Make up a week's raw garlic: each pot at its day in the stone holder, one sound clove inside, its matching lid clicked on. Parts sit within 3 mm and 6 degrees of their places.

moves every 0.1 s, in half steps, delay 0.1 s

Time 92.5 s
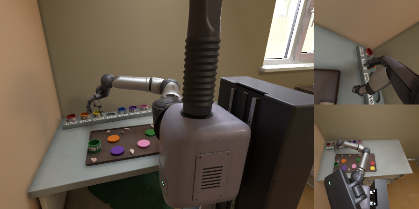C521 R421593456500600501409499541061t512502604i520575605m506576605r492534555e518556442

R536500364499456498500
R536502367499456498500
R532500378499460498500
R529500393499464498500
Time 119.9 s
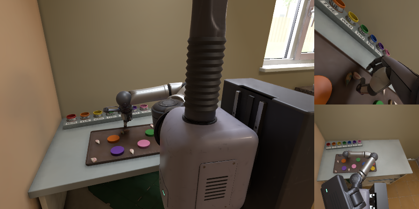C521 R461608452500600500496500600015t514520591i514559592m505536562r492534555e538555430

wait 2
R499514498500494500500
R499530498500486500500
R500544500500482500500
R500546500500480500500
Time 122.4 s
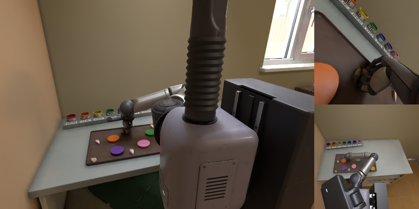C521 R461618452500600500485500599009t514524591i515553591m505536562r492534555e539555430

R497494497
R499484498r500500497
R499470498i500497499m500500497
R500452500t501503499r500500498
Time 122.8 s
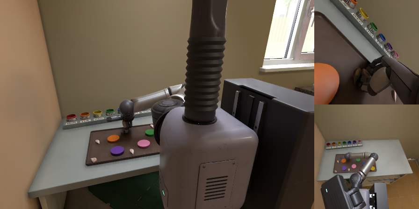C521 R461618452500600500485500599007t514525590i515552591m505537560r492534553e539555430

R498434501502498499500r500500498
R496416511502494499500m500500498
R490406526502488499500r500501499
R482414556500478500500
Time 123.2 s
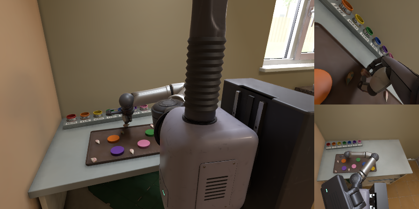C521 R461609453500600500484500599007t515525590i515552591m505537557r492534550e541554429

R473432587500470500500
R466460610500462500500
R462480621500458500500
R462494624500454500500
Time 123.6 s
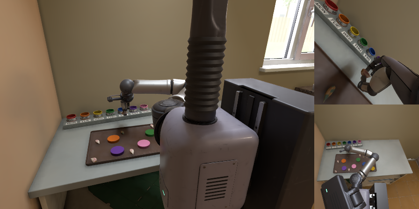C521 R457596465500600500470500595007t515525590i515552591m505537556r492535550e540554430

R462498624501454502500
R462500624501454502500
R462500621503456500500
R466502610503460500500
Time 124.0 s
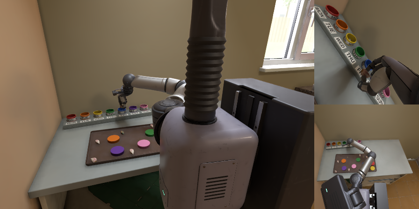C521 R451596486500600499446501584007t515525590i515552591m505537556r492535550e532555433

R471506594503466500500
R478508567503474500500
R484510544503484500500
R492508522
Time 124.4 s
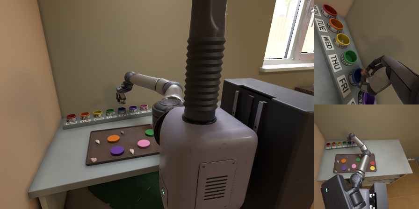C521 R446597502500600499430501571007t515525590i515552591m505537556r492535550e518558436

R496504508
hold
hold
hold
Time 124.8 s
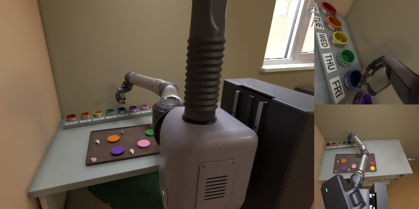C521 R445598506500600500428500569007t515525590i515552591m505537556r492535550e514558436

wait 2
R500512497500498500500
R500524497
R500534497
R500536497
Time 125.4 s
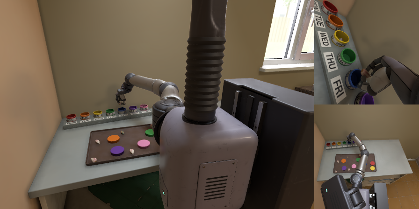C521 R445600506500600500427500568007t515525590i515552591m505537556r492535550e514558436

R500532497
R499526496
R499516496
hold
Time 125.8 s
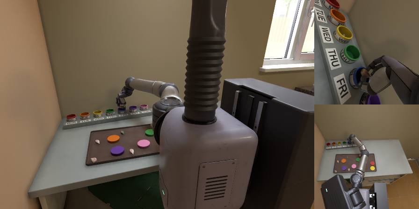C521 R445606505500600500427500568007t515525590i515552591m505537556r492535550e515559436

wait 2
R499496498
Rt500501500i500499500
Rt500499500i500501500
R500494497t500497500i500502500
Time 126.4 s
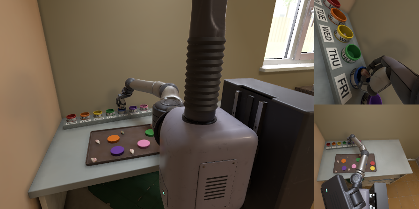C521 R445606505500600500427500568007t515525590i515552591m505537556r492535550e515559436

R500484497t500496501i500503500
R500470497t499495500i499504500
R499452493500498500500t499497500i499505500m500500502r500500502
R499438483500494500500m500500504r500499503
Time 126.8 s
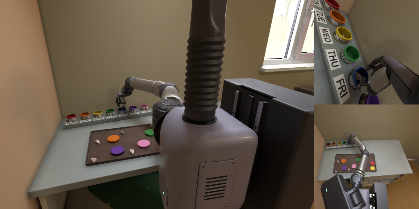C521 R445603505500600500427500568014t514520591i514556591m505537556r492535550e515559436

R498438453500484500500m500500505r500499504
R495446421500472500500m500500504r500499503
R493466397500462500500m500500503r500500502
R492480383500454500500
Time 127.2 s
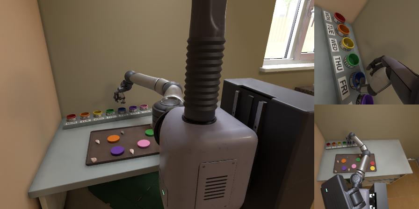C521 R445595500500600500422500563016t514520590i514559591m505536560r492534554e519558436

R491494378499452498500r500500501
R491498375499452498500
R490500374497452500500
R490500374497452500500e532520489
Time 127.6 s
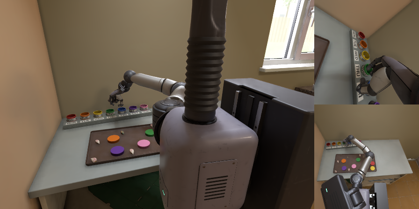C521 R443593478500600501407500538016t514520590i514559591m505536562r492534555e528558434

R491500375498452501500
R490500377500452500500
R490500377500450500500
R490498377499450498500
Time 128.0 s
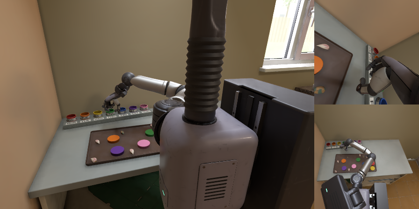C521 R442593458500600501401500511016t514520590i514559591m505536562r492534555e534561432

R490498377497452500500
R490498377499452498500
R491500375499452498500
R491500375500452500500
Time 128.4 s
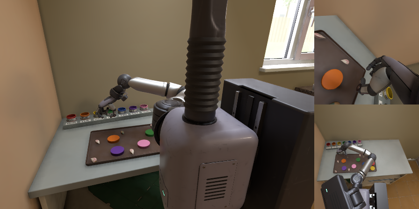C521 R440593438500600500401500483016t514520590i514559591m505536562r492534555e535562432

R490500377498452501500
R490500377498452501500
R491500378500452500500
R491502378499454498500
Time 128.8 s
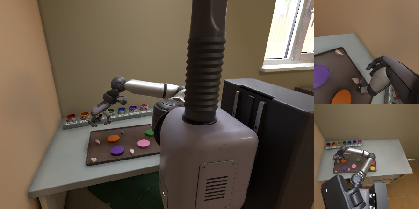C521 R439593420500600500408500460016t514520590i514559591m505536562r492534555e532562433

R492516380499454498500
R492534385499456498500
R493558410500464500500
R495570437500476500500
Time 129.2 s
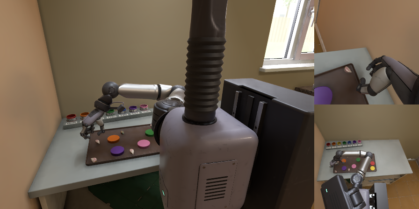C521 R437596398501600500424501435016t514520590i514559591m505536562r492534555e525562435

R498566466498488501500
R500552484498494501500
R501530492
hold
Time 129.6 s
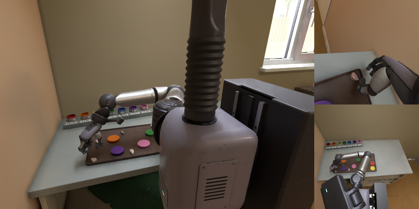C521 R437607393500600500429500429016t514520590i514559591m505536562r492534555e521561435

hold
hold
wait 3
R503512503
R505524506
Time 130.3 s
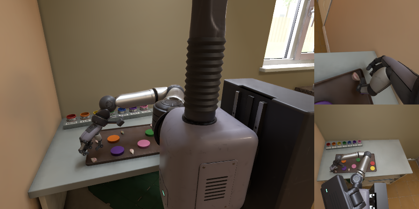C521 R437608392500600500429500429016t514520590i514559591m505536562r492534555e521561435

R508536506
R507536505
R504534502
R501528502
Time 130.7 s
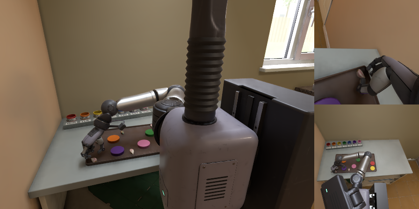C521 R438613394500600500429500429016t514520590i514559591m505536562r492534555e522561435

R500526500
R500522500
R503516500
R506510501
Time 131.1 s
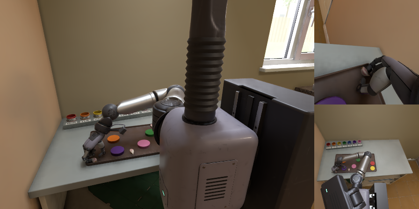C521 R438617394500600500429500429016t514520590i514559591m505536562r492534555e522561435

R507506502
R507506502
hold
hold
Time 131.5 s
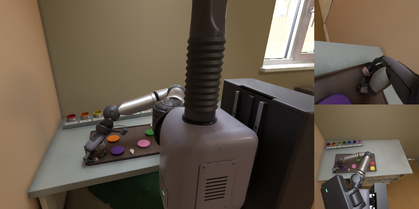C521 R439618394500600500429500429016t514520590i514560591m505536562r492534555e523561435

R503502500502500499500i500499501
hold
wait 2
Rt501505500i501495500
R502500499
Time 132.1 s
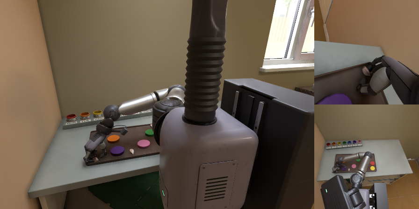C521 R439618395500600500429500429016t514520590i514560591m505536562r492534555e523561435

hold
Ri500495500
Ri500495500
Rt500501500
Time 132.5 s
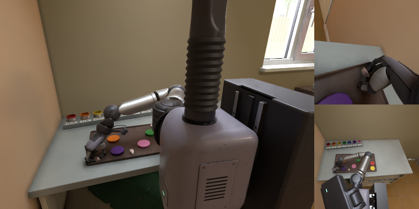C521 R440618395500600500429500429009t515525590i515555591m505536562r492534555e523561435

Rt500502500i501495500
Rt500503500i500500501
R499498498t500500499i500499499
R499494498t500501499i500498499m500500498r500500498
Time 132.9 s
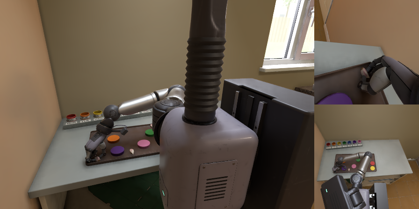C521 R440618395500600500429500429006t515525591i515552592m505536562r492534555e523561435

R499484498m500500497
R499470498t500503499i500496499r500500497
R500450500t500502499i500498499m500500497
R498430501500502500500r500500498
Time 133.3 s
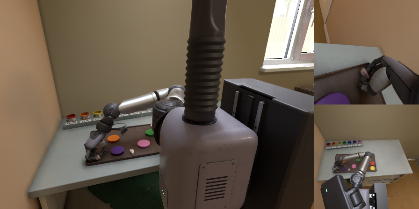C521 R440616395500600500429500429006t514525590i515551591m505536559r492534553e524561435

R490410510500508500500
R479400525500514500500r499501499
R464412550500526500500
R449432573500534500500
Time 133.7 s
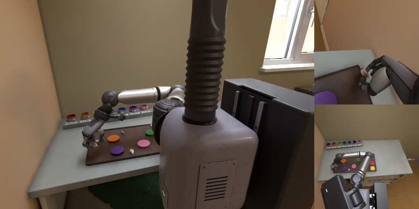C521 R438601397500600500426500433006t514525590i515551591m505536558r492534551e524561435

R439460589500542500500
R431480595500546500500
R431494598500548500500
R431500598500548500500
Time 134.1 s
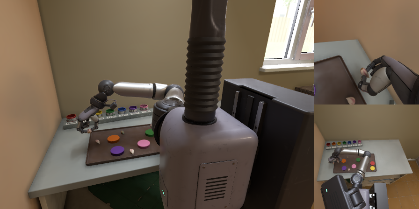C521 R428595412500600500412500452006t514525590i515551591m505536558r491535551e520561436

R431500598503548500500
R431500598503548500500
R431500598503548500500i501497499
R431500598501548502500t501503499m500500499r500500499
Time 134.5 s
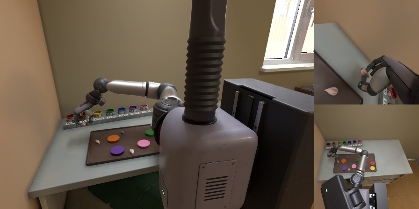C521 R416595429501600500403501477006t514525590i515551591m505536558r491535551e513560436

R432498597501548502500
R432498597501548502500i500497499
R432498597503548500500m500501499
R431500598503548500500
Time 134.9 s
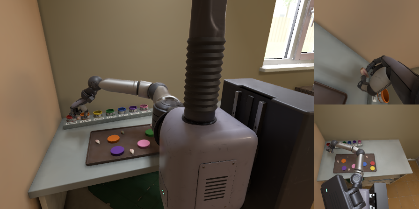C521 R405595445500600499400500504006t515526590i515551591m505536557r491535550e503559436

R431500598503548500500
R432498597503548500500
R439498586501544502500
R446498576501538502500
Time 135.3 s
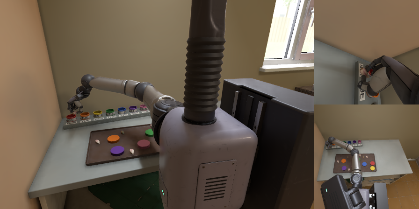C521 R394595461501600499405501531006t515526590i515551591m505537556r491535550e488558433

R459498557503528500500
R470498540503520500500
R485498520
R495498509t500502500
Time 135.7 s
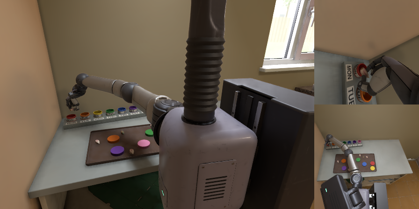C521 R387595471501600499411501546006t515526590i515551591m505537556r491535550e474556427

Ri500498499
Rm500500501
hold
hold
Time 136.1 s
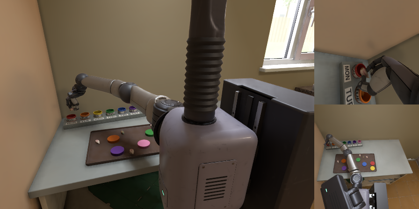C521 R386595472500600500412500547006t515525591i515551591m505537557r491535550e472556426

hold
hold
R505496496
hold
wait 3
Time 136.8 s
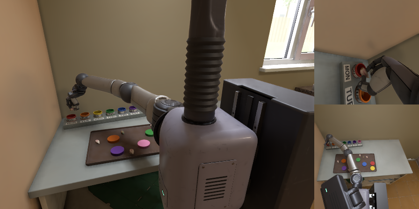C521 R387595472500600500412500547006t515525591i515551591m505537557r491535550e473556426

B503497500
B509488500
B516478500
B518475500
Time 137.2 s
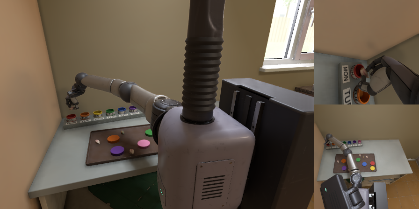C521 R385594473500600500412500547006t515525591i515551591m505537557r491535550e471556427

B513483500
hold
hold
hold
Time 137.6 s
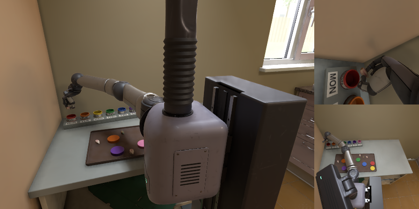C521 R378595480501600500412501547006t515525591i515551591m505537557r491535550e465556434

hold
hold
hold
hold
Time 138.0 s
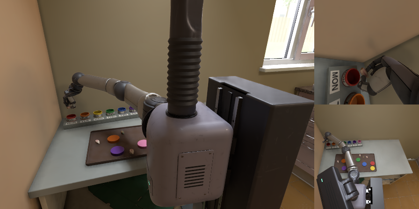C521 R379595479500600500412501547006t515525591i515551591m505537557r491535550e465556433

hold
hold
hold
R497504497
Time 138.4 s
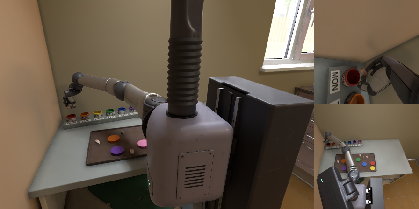C521 R379595479500600500412500547006t515525591i515551591m505537557r491535550e465556433

R493508495
R493514495
R495516497
hold
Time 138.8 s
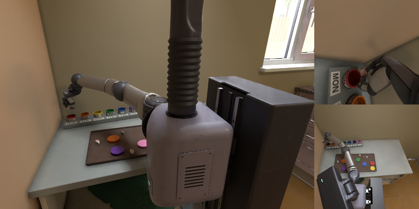C521 R378596479500600500412500547006t515525591i515551591m505537557r491535550e464556433

R502506499
hold
hold
hold
hold
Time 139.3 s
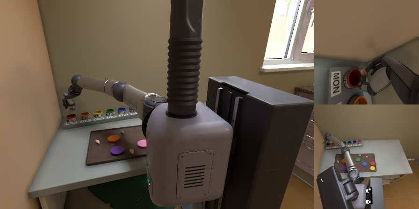C521 R377598479500600500412500547006t515525591i515551591m505537557r491535550e464557432

hold
R503510497
R503522497
R503532497501500502500
R503534497
R503532497
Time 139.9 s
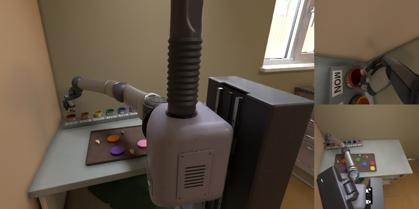C521 R378601479500600500412500547006t515525591i515551591m505537557r491535550e464558433

R503526497
R500516497
hold
R500500497
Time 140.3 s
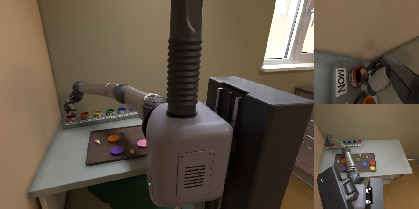C521 R378606479500600500412500547006t515525591i515551591m505537557r491535550e465559433

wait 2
Rt500501500i500499500
R502496499t500501500i500499500
Rt500498500i500502500
R500494497t500497500i500503500
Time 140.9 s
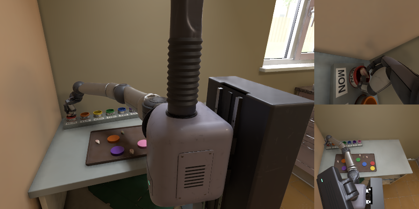C521 R378606479500600500412500547007t515525591i515551592m505537557r491535550e465559433

R502484496t500495501i500504500
R502470496t499495500i499506500m500500501r500500501
R506450495500498500500t499497500m500499503r500499503
R513436487500494500500t499499499m500499504r500499504
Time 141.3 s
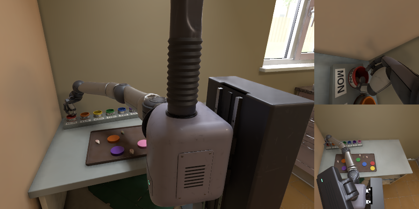C521 R378604479500600500412499547013t515521591i515556592m505537557r491535550e465559433

R532436469500482500500m500500504r500499504
R552446450500470500500m500500503
R568466434500460500500
R576482425500454500500
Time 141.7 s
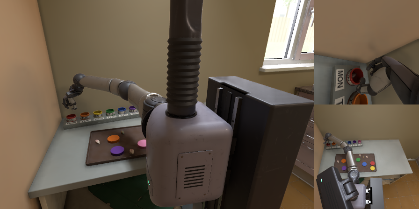C521 R381595475500600500408500540016t514520590i514559592m505537561r491533555e472556437

R578492421500452500500
R578498421499452498500
R578498421499452498500
R578498421497452500500e580508509
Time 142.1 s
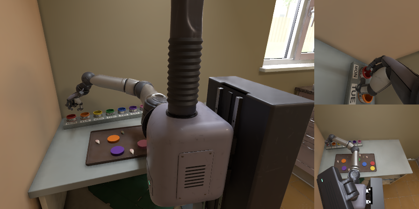C521 R394593463499600501401499515016t514520590i514559592m505536562r491533555e489559443

R576498419497450500500e578506506
R578500421497450500500
R578500421499450498500
R576500422499452498500
